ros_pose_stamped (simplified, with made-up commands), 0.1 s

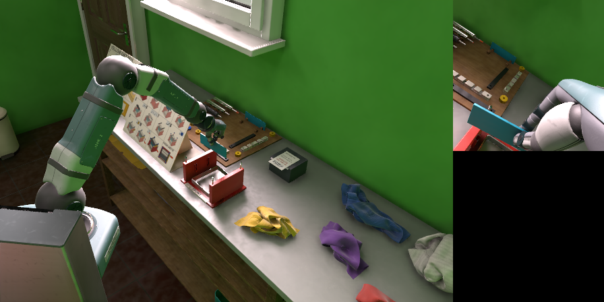R 599 -317 1062, 15 12 -98, 69 -73 2, 0, tips 15 39 125, 17 52 126, 6 45 64. Base. Camera -573 -460 1890, 80 6 -59, 9 -100 2
pose: {position: {x: 0.5986, y: -0.3171, z: 1.0623}, orientation: {x: -0.925, y: -0.368, z: -0.093, w: 0.027}}
gripper: {position: 0.0000}
thumb: {thumb_x: 0.0150, thumb_y: 0.0387, thumb_z: 0.1246}
index: {index_x: 0.0165, index_y: 0.0519, index_z: 0.1257}
middle: {middle_x: 0.0063, middle_y: 0.0446, middle_z: 0.0642}
base: {forward: 0.0000, left: 0.0000, turn_left: 0.000}

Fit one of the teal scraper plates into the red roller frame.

pose: {position: {x: 0.5957, y: -0.3367, z: 1.0291}, orientation: {x: -0.934, y: -0.343, z: -0.095, w: 0.038}}
thumb: {thumb_x: 0.0168, thumb_y: 0.0480, thumb_z: 0.1218}
index: {index_x: 0.0170, index_y: 0.0489, index_z: 0.1244}
middle: {middle_x: 0.0063, middle_y: 0.0446, middle_z: 0.0641}
